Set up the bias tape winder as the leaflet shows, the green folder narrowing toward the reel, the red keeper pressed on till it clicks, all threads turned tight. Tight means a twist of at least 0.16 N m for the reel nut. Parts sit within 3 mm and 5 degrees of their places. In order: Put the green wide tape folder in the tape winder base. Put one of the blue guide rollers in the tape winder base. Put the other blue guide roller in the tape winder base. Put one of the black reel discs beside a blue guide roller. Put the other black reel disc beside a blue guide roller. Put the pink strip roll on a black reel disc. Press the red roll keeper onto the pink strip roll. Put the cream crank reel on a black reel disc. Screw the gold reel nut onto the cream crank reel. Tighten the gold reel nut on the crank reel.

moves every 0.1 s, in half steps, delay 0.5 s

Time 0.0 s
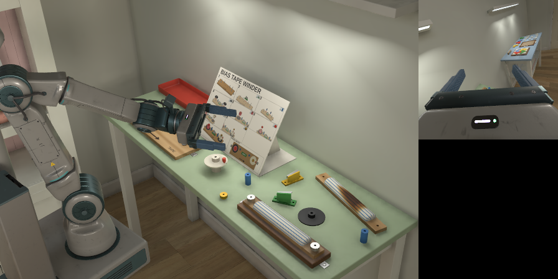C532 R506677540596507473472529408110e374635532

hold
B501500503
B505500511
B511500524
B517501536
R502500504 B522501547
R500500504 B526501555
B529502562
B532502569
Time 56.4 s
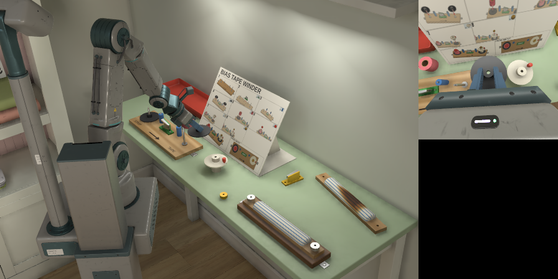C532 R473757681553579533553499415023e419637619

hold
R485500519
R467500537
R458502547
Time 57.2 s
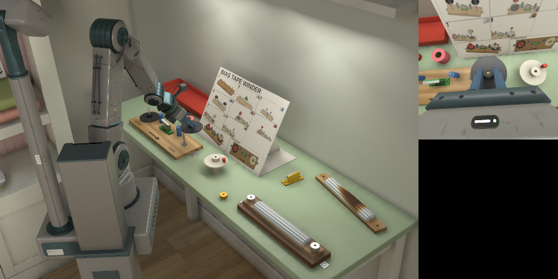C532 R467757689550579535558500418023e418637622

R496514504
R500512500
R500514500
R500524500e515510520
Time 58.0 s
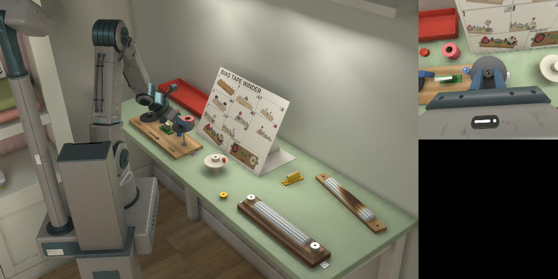C532 R459763697550579535558500418023e417641632

R500544500
R500540500
R500534500
R500522500
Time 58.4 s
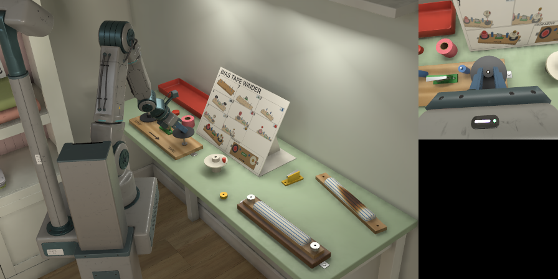C532 R459771697550579535557500418023e421645638

R500512500
R500504500
hold
hold
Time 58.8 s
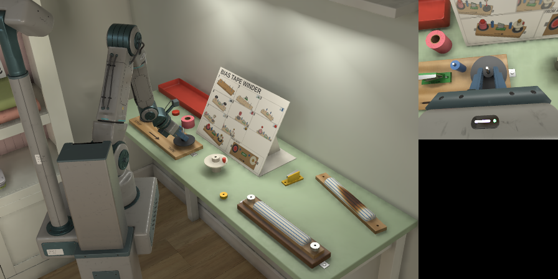C532 R459780697550579535557500418023e425651646

R500500500500500500517
hold
hold
hold
R504486502
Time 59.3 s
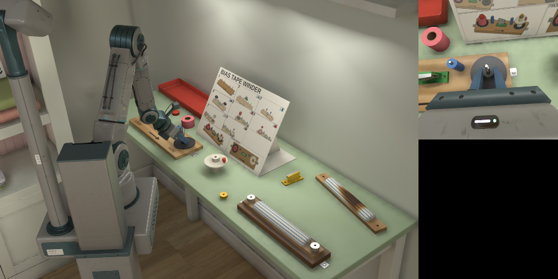C532 R459781697550579535557500418023e426652647

R508462504
R519446519500502500514
R535446543500504500500
R538462567498508500540
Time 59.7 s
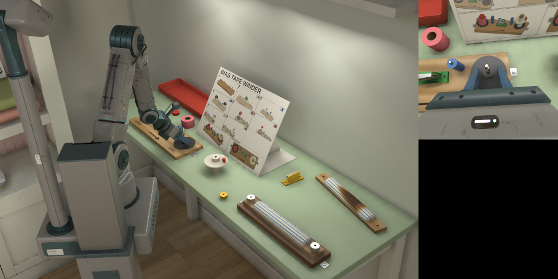C532 R459781697550579535557500418040e426652647

R519482585498514502500
R491498594498518504506
R473508591498520504500
R465510587498518504500
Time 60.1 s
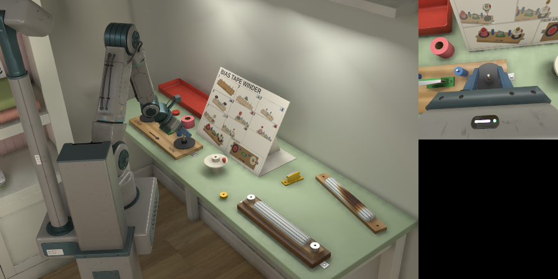C532 R463772702551579535556500417054e423647642

R463508589500516502500e508550552
R469508581500514502500
R480508565500512502500
R490506544
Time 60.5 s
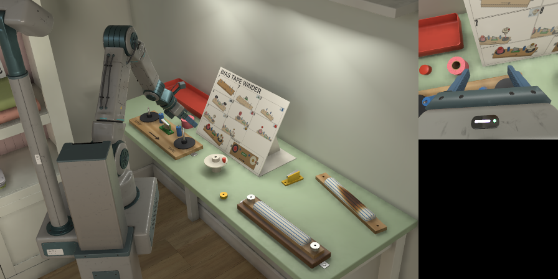C532 R464770721553581527546500411088e421654651

R497502520500502500500
R500500506
hold
R500500500
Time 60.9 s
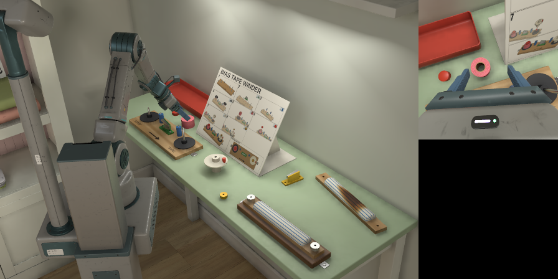C532 R457772738554582520535500407088e422664661

hold
hold
R512514504
R522528509500500500497
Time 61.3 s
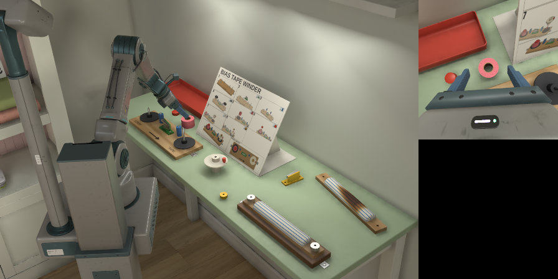C532 R457773741554582519535500406088e422666663

R522538509
R514540504500500500495
R506540500
R500536500502500500490
R500524500
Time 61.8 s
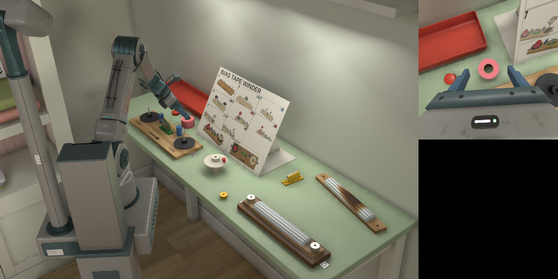C532 R459776742554582520535500406085e423669664

R500510500
hold
hold
R500500500500500500477
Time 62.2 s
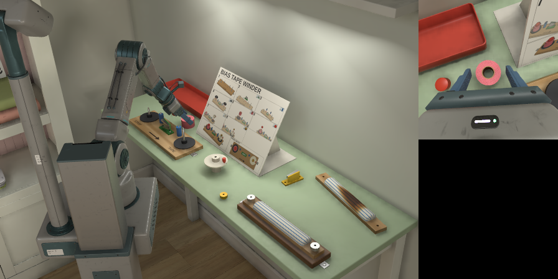C532 R461784742554582520534500406070e424674668

hold
hold
hold
hold
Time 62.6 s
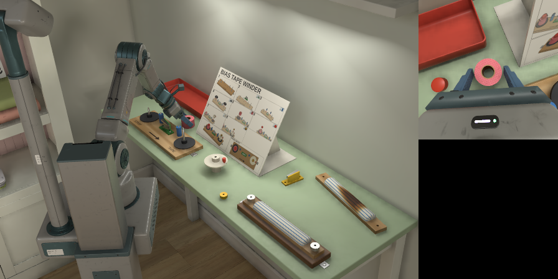C532 R461785742554582520534500406070e424674669

hold
R496472500
R486444502500496500500
R466426509500488500500
R445424518498480500500
R427432525498476500500
R417442525500472500500
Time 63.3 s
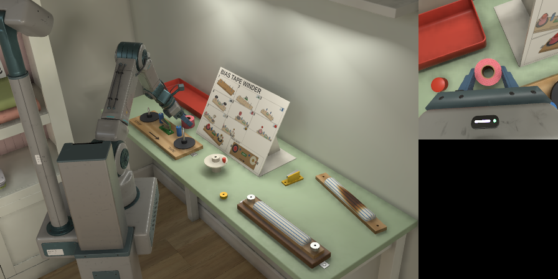C532 R461785742554582520534500406056e424673668

R411450525500470500500
R407458527500468500500
R403470531500466500500
R405484529500468500500
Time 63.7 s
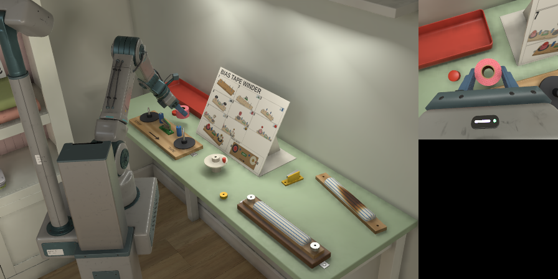C532 R452769745551582525544500410056e421664661

R421512525500474500500
R445538516500480500500
R472552509
R492550502
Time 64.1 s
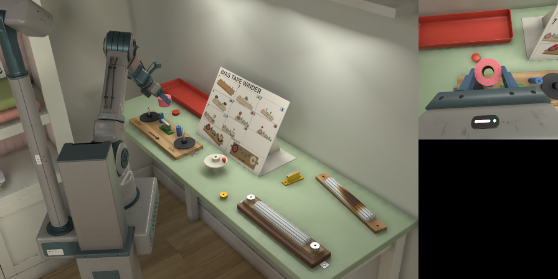C532 R432759751544582536564500423056e415660658

R500548500e501522520
R502542500
R502526500
R500508500
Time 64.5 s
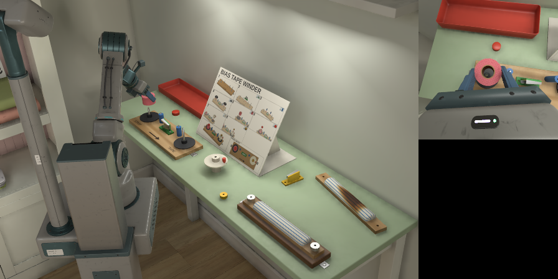C532 R417764756537582544577499436056e411663662

hold
hold
R500504500
R500508500
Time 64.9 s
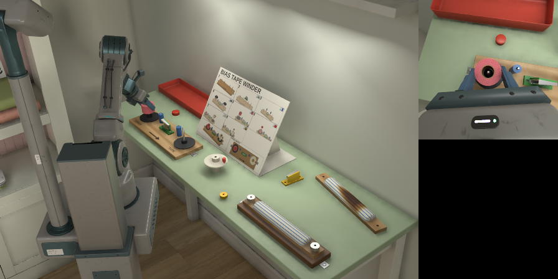C532 R417773756537582544577499436056e411667665

R500510500
R500510500
R500512500
R500514500
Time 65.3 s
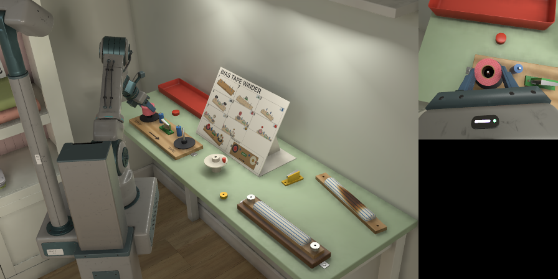C532 R417774756537582544576500436056e411668666

R500514500
R500514500
hold
hold
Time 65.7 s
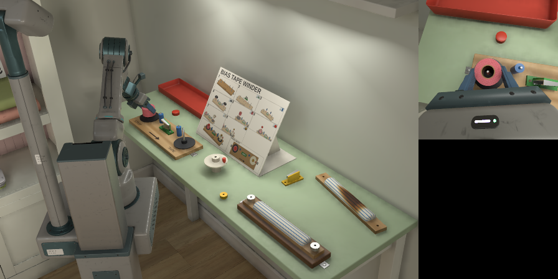C532 R417776756537582544576500436056e410669667

R500502498500500500518
hold
hold
hold
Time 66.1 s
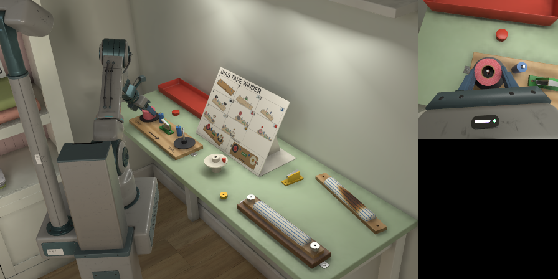C532 R417779756537582544576500436056e410670668

R500496502
R504472502
R514450506500502500495
R545454518498506502500
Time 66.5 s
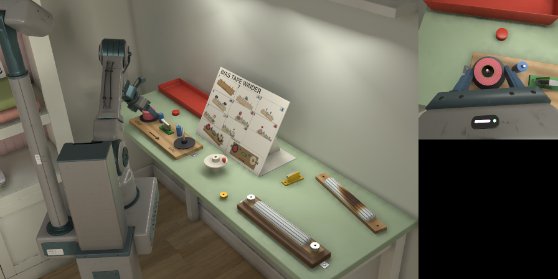C532 R417779756537582544576500436074e410670668

R573478535494510504496
R588512543494512506500
R586530543496512506500
R569534534496510504500
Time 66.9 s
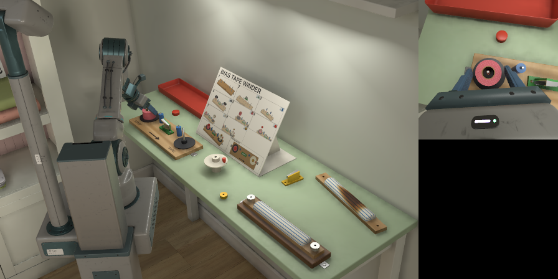C532 R418774756538582544576500435068e411668666

R551528524498508502500
R528516513500504502500
hold
R500500502
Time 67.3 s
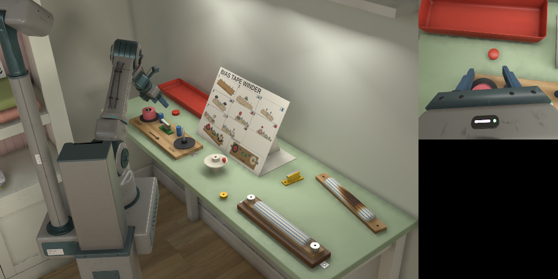C532 R435774765538585537570500429064e422675670

hold
R500500500
hold
hold
